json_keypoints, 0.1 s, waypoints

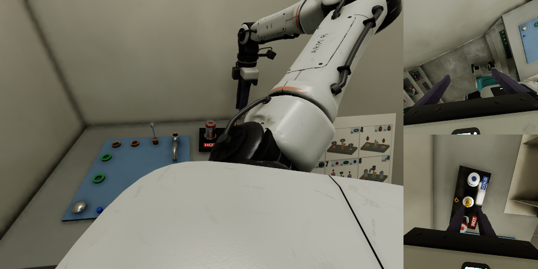R 48 -723 1056, -1 -1 -100, -26 97 0, 36. L 316 198 1378, 0 0 -100, 0 -100 0, 128. Base. Head -79 37. Camera 86 -86 1390, 15 -79 -60, -98 -18 0
{"right": {"points": [49.0, -722.3, 1175.9, 55.3, -750.0, 1056.0, 40.7, -696.0, 1055.8]}, "left": {"points": [315.9, 198.4, 1497.7, 316.0, 124.4, 1377.8, 316.0, 272.4, 1377.7]}, "base": [0.0, 0.0, 0.000], "head": [-1.387, 0.640]}

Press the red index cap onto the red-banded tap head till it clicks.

{"right": {"points": [124.3, -700.1, 1166.9, 136.7, -724.2, 1046.8, 111.3, -675.4, 1047.0]}, "left": {"points": [315.8, 198.7, 1497.8, 315.8, 124.5, 1377.9, 315.8, 272.5, 1377.7]}, "base": [0.0, 0.2, 0.000], "head": [-1.376, 0.640]}
